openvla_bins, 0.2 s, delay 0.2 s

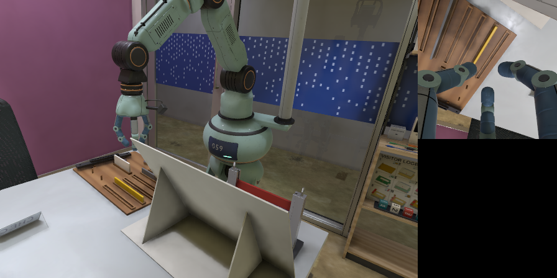R -226 12 757, -6 93 35, -65 23 -73, 31, tips 0 -24 147, 21 12 147, -20 12 147. Base. Camera 491, 7 -94 -34

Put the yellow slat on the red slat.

125 159 140 128 129 128 57 128 128 128 128 128 128 128 128 128 128 128 128
